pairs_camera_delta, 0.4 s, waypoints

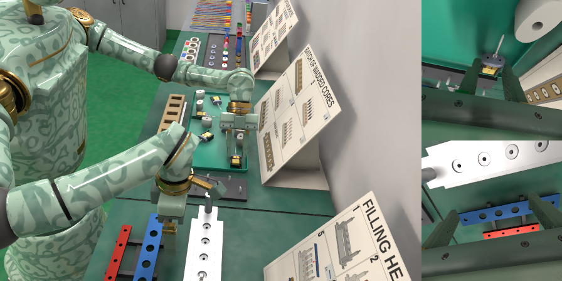R -74 179 717, -5 80 60, -6 60 -80, 110. L 77 39 1028, -6 99 9, 100 6 1, 34. Base. Camera 678, 5 -80 -60

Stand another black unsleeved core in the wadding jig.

R: position x=+0 y=+0 z=+0 | L: position x=-7 y=-38 z=-25 rotation rx=+2.2 ry=+7.1 rz=+1.8 grip=-6 | base forward=+0 left=+0 turn_left=+0.0
